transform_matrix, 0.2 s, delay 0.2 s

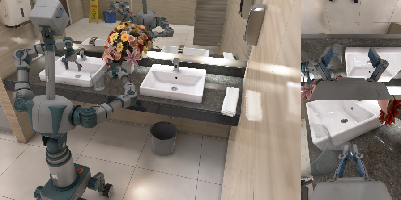R 749 -20 886, 38 83 -41, 90 -43 -3, 8. L 507 122 1023, 0 0 -100, 0 100 0, 96. Base. Camera -883 -915 1842, 79 24 -56, 29 -96 0
right matrix: 0.204 0.904 0.375 0.749 0.360 -0.426 0.830 -0.020 0.910 -0.034 -0.413 0.886; gripper: 0.008
left matrix: -1.000 -0.001 -0.003 0.507 -0.001 1.000 0.001 0.122 0.003 0.001 -1.000 1.023; gripper: 0.096
base: 0.000 0.000 0.000

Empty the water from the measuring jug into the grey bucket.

right matrix: 0.207 0.904 0.373 0.741 0.352 -0.425 0.834 -0.021 0.913 -0.041 -0.407 0.896; gripper: 0.000
left matrix: -0.998 0.056 -0.004 0.517 0.056 0.998 0.001 0.129 0.004 0.001 -1.000 1.022
